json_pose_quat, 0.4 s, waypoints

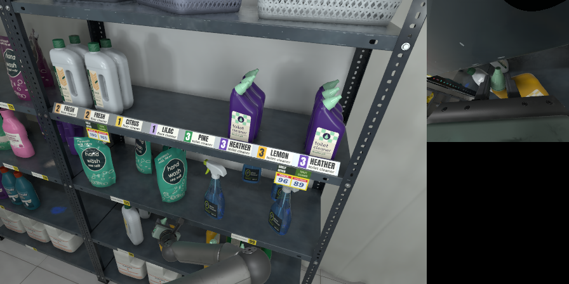R 542 160 284, 71 60 -36, 35 -75 -57, 29. Base. Camera -145 -289 1240, 80 26 -54, 33 -94 3
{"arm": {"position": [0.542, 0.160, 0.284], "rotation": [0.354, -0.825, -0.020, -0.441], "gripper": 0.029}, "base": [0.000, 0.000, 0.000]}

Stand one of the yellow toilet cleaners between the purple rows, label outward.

{"arm": {"position": [0.467, 0.076, 0.379], "rotation": [0.392, -0.817, -0.096, -0.411], "gripper": 0.000}}
